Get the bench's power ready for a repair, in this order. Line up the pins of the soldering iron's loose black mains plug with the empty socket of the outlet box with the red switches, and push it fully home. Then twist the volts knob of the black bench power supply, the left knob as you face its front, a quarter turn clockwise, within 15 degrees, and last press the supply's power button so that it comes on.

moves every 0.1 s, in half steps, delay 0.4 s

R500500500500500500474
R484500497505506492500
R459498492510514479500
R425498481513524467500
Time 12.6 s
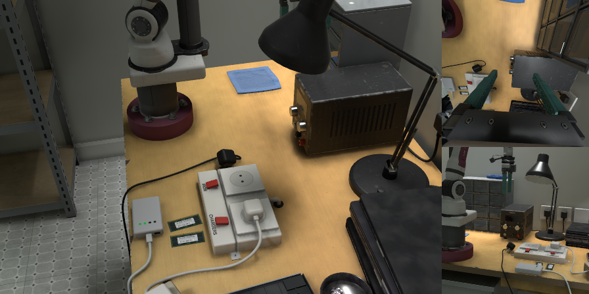C538 R540632507500600500598500518080

R400500471511536465500
R393510464502544478500
R399524459488548503500
R416540456482552522500
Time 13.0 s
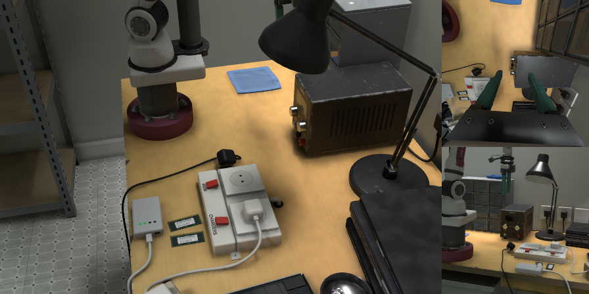C538 R535631506510599504599489511054

R434548456483552531500
R448558455494554528500
R456564454504558518500
R460568456513562509500
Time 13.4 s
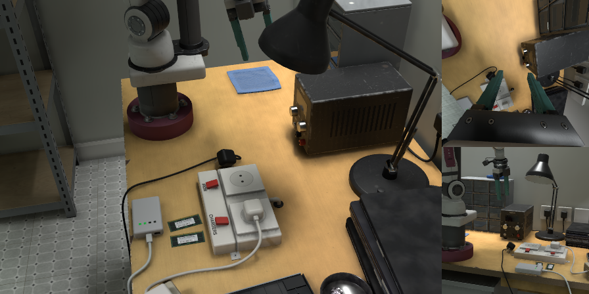C538 R514635498522598497596478481054

R464570459518562502500
R468570459520560496500
R470570459521560492500
R472570459521558490500
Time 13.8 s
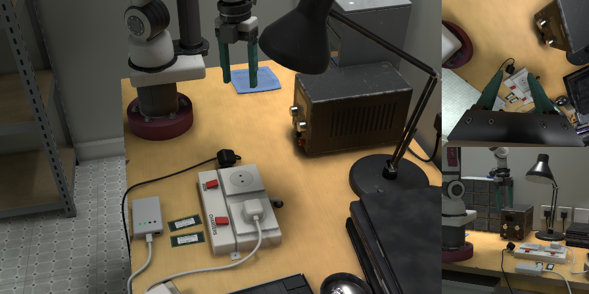C538 R503647489504600492583493445054

R473574459521558490500
R481568468517546493500
R490558481510532495500
R497544492504516498500
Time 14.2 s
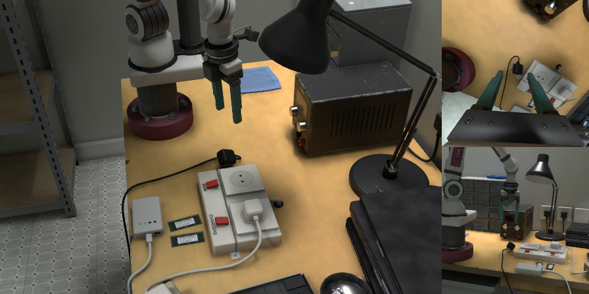C538 R497662481507600506553502415054

R500530498500506500500
R500516500
hold
R500500500500500500500
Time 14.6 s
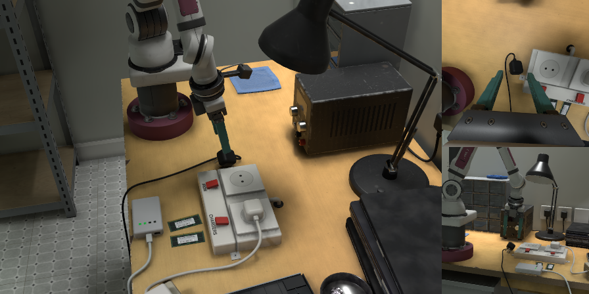C538 R494675475515598514526510404054

hold
hold
R504510502
R508526505498500500500
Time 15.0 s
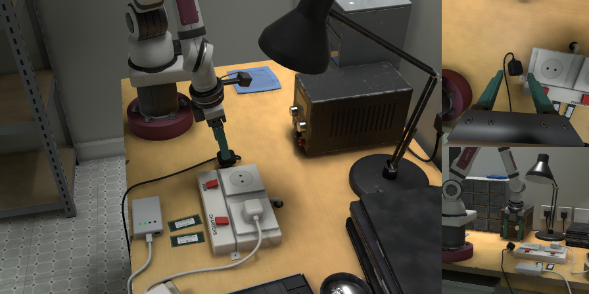C538 R494678475515598514525510404054

R508532505
R504526504
R501516506
R499506514500500498500
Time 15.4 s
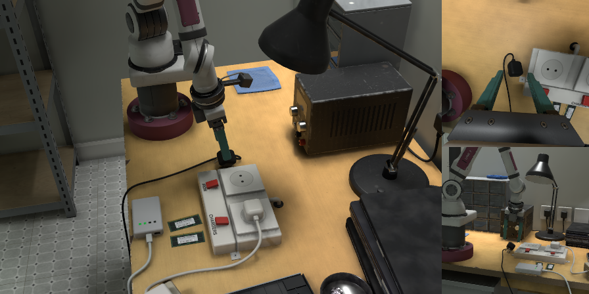C538 R494679475515598514525510404054

R499504516510500501500
R499508516528500506500
R499512514539500510500
R497512512541500512460
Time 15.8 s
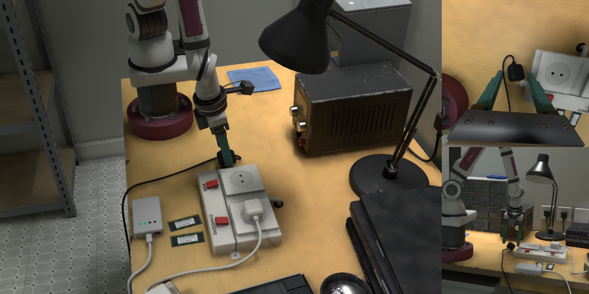C538 R495684477515598513525509404054

R497510510531500509460
R500504504516500503460
R500500502504500500460
R500500500500500500464
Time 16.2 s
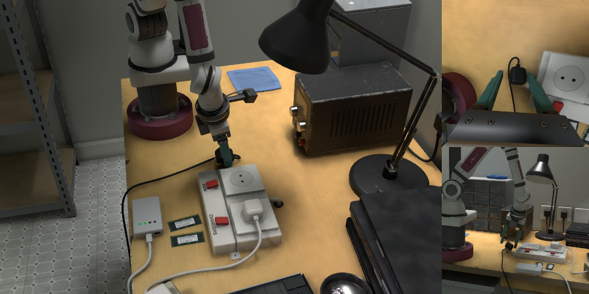C538 R495685480511594533524529408054

hold
hold
hold
R500476496
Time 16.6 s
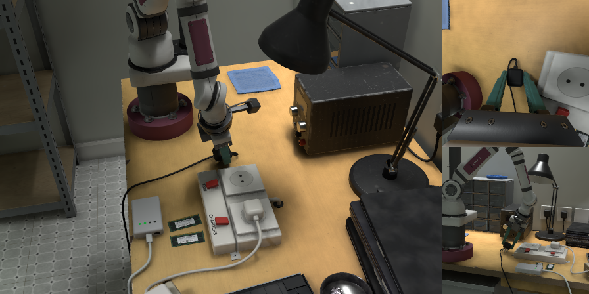C538 R494686481508590543524540411035

R501450490498502496500
R509438471491506483500
R520440452487510469500
R528454438482512456500
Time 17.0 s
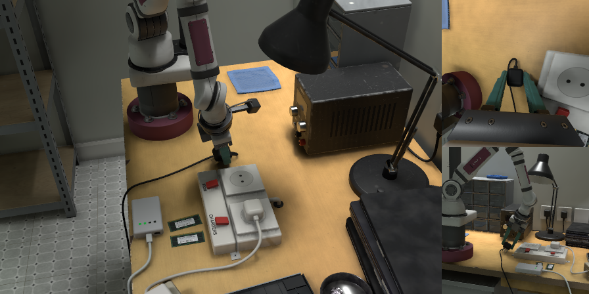C538 R494686481508590542524540411035

R532472435478514450500
R530482434478516452500
R526486438480516456500
R521490448483512462500
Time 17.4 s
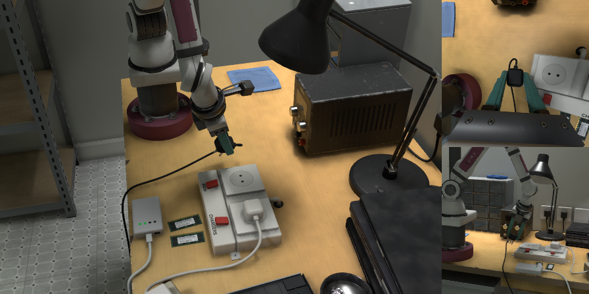C538 R497674474524590535524530408035

R516496459487510471500
R510506475490506481500
R505512484493504489500
R503514492
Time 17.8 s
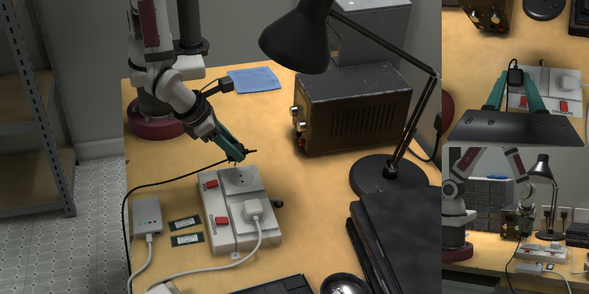C538 R503670461555581519521509403035

R502510498
R502506500
hold
hold
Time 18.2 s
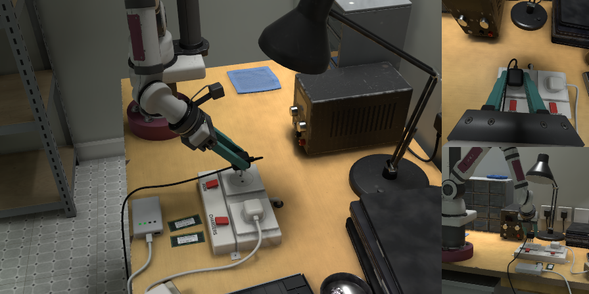C538 R505671456565575512518500402035

hold
R500502498498502502500
R500504498495504506500
R500506498
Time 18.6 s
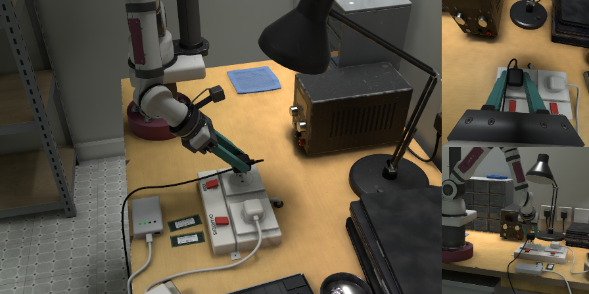C538 R505673456565575512518500402035

R500506500
R500510500
R500510500
R500514500
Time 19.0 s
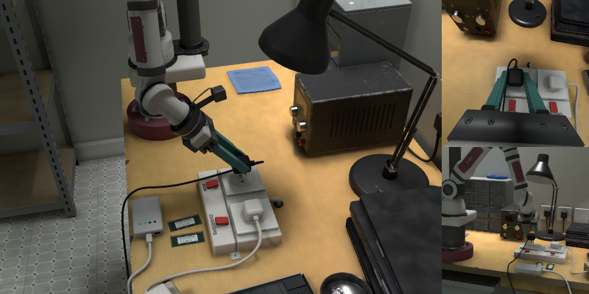C538 R505673456564576509516499401035

R500518500
R500520498
R498520498
R498518498
